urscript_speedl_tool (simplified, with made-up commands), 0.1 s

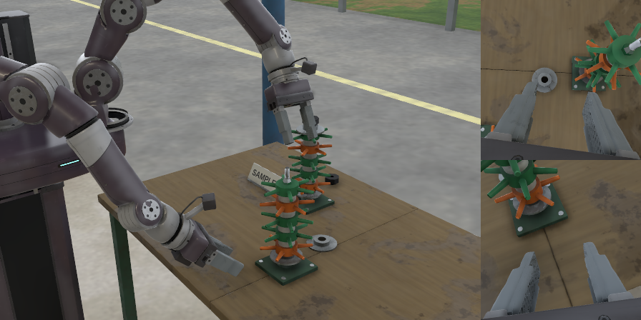R -37 645 965, 69 66 28, 37 0 -93, 50. L 122 470 1190, 24 86 -46, -89 0 -46, 52. Base. Camera 731, -1 40 91, 100 2 0

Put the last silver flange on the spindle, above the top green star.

right: speedl(in_tool([0.000, 0.000, 0.000, 0.00, 0.00, 0.00]), a=5)
right: rq_move(119)
left: speedl(in_tool([-0.053, -0.035, 0.220, 0.27, 0.33, -0.33]), a=5)
left: rq_move(114)
set_base([0.000, 0.000, 0.00])
